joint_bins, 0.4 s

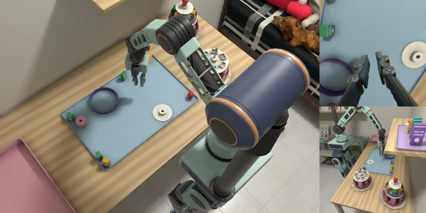R joints -8 44 -10 100 11 37 46, 536 7 133, -1 0 -100, -81 -59 1, 17. Torso joints 442. Base. Camera -136 499 1374, 36 -34 -87, -66 -75 2

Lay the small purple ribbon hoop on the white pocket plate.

103 155 133 95 126 133 142 32 128 128 128 128
